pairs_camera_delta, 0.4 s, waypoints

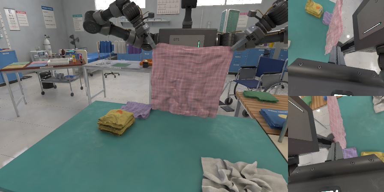R 54 -281 898, 58 76 31, -22 51 -83, 2. L 448 -240 797, -62 53 58, 33 -49 80, 2. Base. Camera 1277, 0 -93 -37

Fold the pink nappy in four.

R: position x=+0 y=+0 z=+0 rotation rx=+0.1 ry=+0.0 rz=+0.0 grip=-1 | L: position x=+0 y=+0 z=+0 rotation rx=+0.1 ry=+0.0 rz=+0.0 grip=-2 | base forward=+0 left=+0 turn_left=+0.0
